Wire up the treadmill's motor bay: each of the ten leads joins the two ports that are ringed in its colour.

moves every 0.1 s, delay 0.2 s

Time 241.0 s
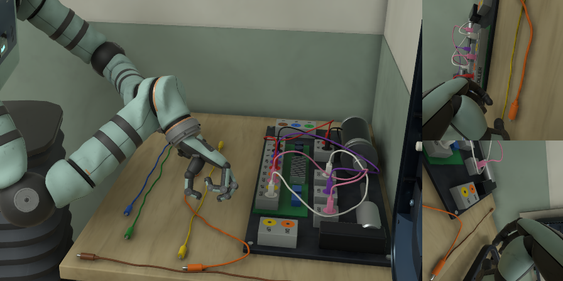C523 R502625481492588454599500483015t514520591i514559592m505537562e426617468 L496647570521584551408500539016t514480591i514441591m505464562e436604624

L500510499511493495500
L499510500507495497500
L498510501
L499508501
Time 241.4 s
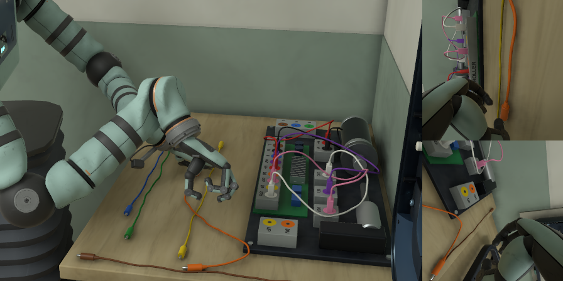C523 R502625481492588454599500483015t514520591i514559592m505537562e426617468 L496652569520573566404500529016t514480591i514441591m505464562e435606614

L499505501
L499502500
hold
hold
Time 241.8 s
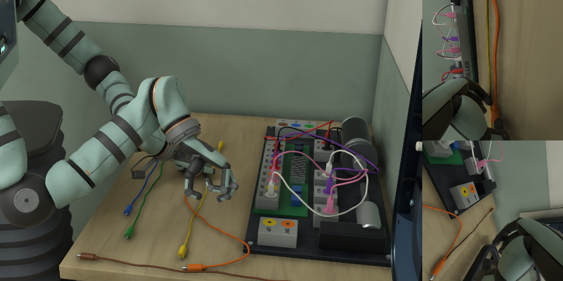C523 R502625481492588454599500483015t514520591i514559592m505537562e426617468 L496656569519572567404500528015t514480591i514441591m505464562e435607613

L499498501t501497500i500502501
Lt501495500i500504501
Lt501495500i500505500
L499498501i501505500
Li501506500
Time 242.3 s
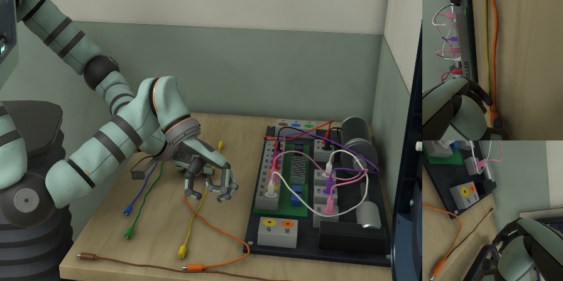C523 R502625481492588454599500483015t514520591i514559592m505537562e426617468 L496656569519572567404500528012t514477591i514443592m505464562e435607613

Li501505500
Lt500498500i500505500
Lt500497500i500506500
Lt500497500
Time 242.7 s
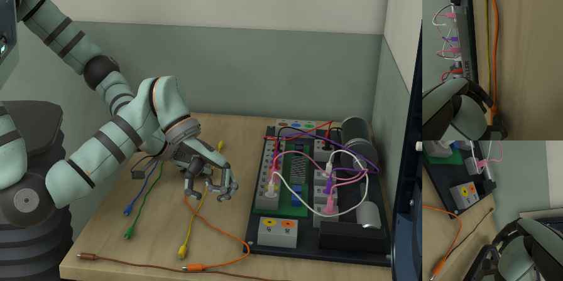C523 R502625481492588454599500483015t514520591i514559592m505537562e426617468 L496655569519572567404500528006t514475591i515449592m505464562e434607613

Lt500501499i500501499
L500497502t501495496i502507495m500500499
L503485505t502487493i503513491m500500497
L506472509t502486493e507492511
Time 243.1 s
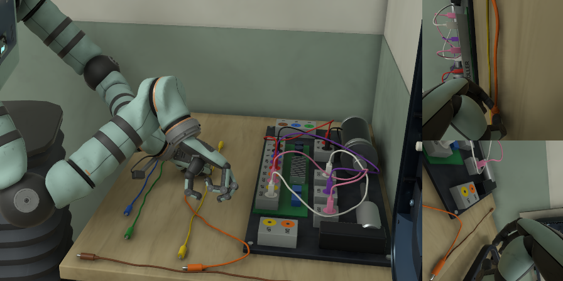C523 R502625481492588454599500483015t514520591i514559592m505537562e426617468 L496655569519572567404500528004t514474591i515452592m505464562e435607613

L510469515500499500500t501489495i502511494m500500497e509490514
L514472520500498500500t501487494i502513493m500500497e508490514
L516475523500497500500t501485492i503514491e508490515
L516477524t502483491i504516489m500500497e508488515
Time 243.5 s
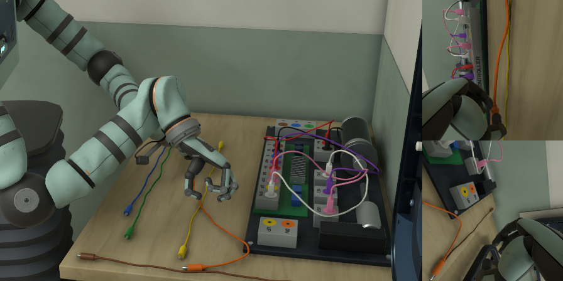C523 R502625481492588454599500483015t514520591i514559592m505537562e426617468 L499645574519572567404500527002t515473590i515452592m505464559e437603619

L517480525500498500500t502482489i503517487
L518481526500498500500t502483491i503516489m500500498
R498499500 L518484528500498500500t502488494i503512492m500500498
L518484528500498499500t501492496i501508495m500500498
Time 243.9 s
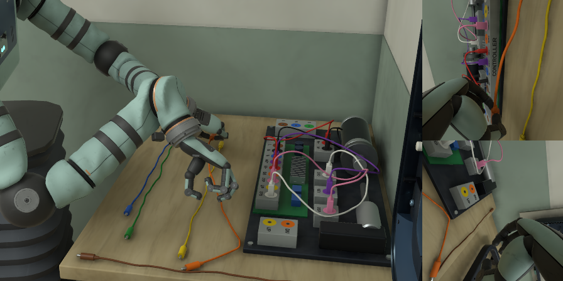C523 R502625481492588454599500483015t514520591i514559592m505537562e426616468 L507636585516572567403500524002t514473590i516453592m505464556e440598626

L517485528501498499500
L517487529501498500500i502508495m500499499
L517489530500498500500e506484515
L517489531500498499500
